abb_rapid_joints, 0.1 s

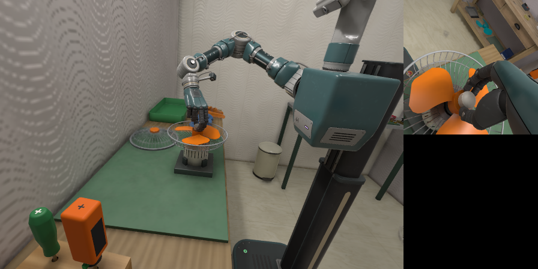R joints 120 38 -127 101 -29 60 96, 452 -53 193, 0 0 -100, -46 89 0, 26, tips 15 26 124, 24 66 125, 6 67 125, -10 43 56, -22 42 51. Torso joints 683. Base. Camera 420 621 464, 2 -91 -42, -99 -6 8
MoveAbsJ [120.2,37.8,-127.2,100.6,-29.3,59.7,96.4], vmax, fine, tool0;
g_MoveTo 25.9;
Set_thumb [15.1,25.9,124.2];
Set_index [23.9,66.4,125.2];
Set_middle [6.3,67.2,125.2];
Set_ring [-10.1,42.8,55.8];
Set_little [-21.7,41.8,50.9];
Set_torso [683.3];
Set_base [0.0,0.0,0.0];

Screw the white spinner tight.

MoveAbsJ [116.3,33.7,-123.2,94.8,-30.1,71.7,83.5], vmax, fine, tool0;
g_MoveTo 31.4;
Set_thumb [15.1,22.4,124.2];
Set_index [23.6,68.6,125.1];
Set_middle [6.3,70.7,125.2];
Set_ring [-10.3,43.0,55.4];
Set_little [-21.0,41.0,51.6];
